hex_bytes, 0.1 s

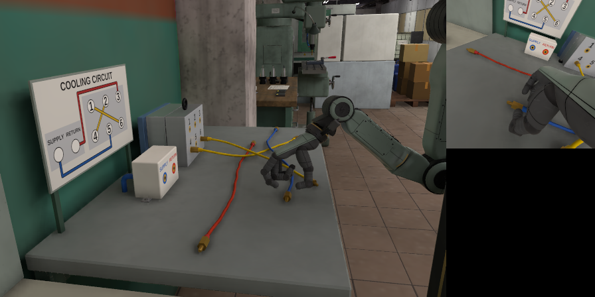R 164 409 908, -9 94 -33, -97 0 25, 26, tips 22 25 128, 22 88 130, 8 53 90, -13 49 80. Base. Camera 1277, -1 30 95, 100 3 0

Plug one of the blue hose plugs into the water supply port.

8037FB805800800800C44800800800800800800800800800800800800800800800
